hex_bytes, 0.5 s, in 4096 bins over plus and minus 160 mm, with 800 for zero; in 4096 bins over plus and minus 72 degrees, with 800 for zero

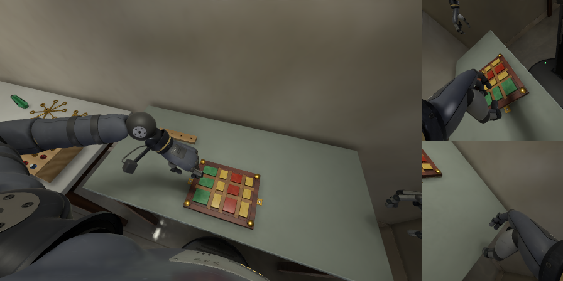R 512 469 97, 0 100 0, -7 0 100, 54, tips 15 12 124, 24 81 126, 6 81 126, -10 40 66, -21 39 59. L -80 503 236, 1 100 0, -96 1 28, 18, tips 17 -24 106, 17 -70 108, 6 -44 74, -10 -40 66, -22 -39 59. Base. Camera 634, 0 80 60, 100 0 0

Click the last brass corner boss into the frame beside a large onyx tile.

80080080080080080070A8008008008008008008008008008008008008008008006C9D2475E800800800CE5800800800800800800800800800800800800800800800800800800
